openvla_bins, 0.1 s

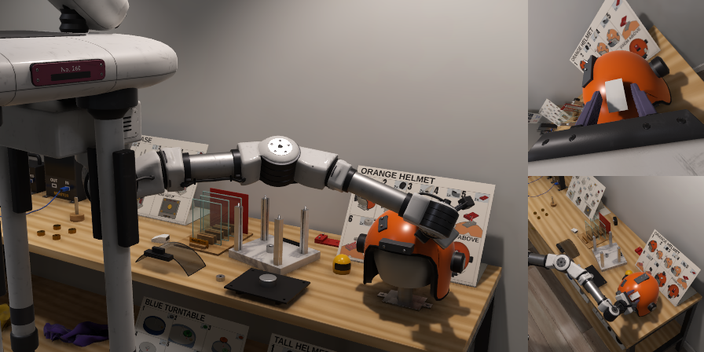R 397 125 1531, 16 16 97, 70 67 -22, 52. Base. Camera 752, 2 -97 -26

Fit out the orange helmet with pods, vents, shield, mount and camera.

127 127 120 128 128 128 120 128 128 128
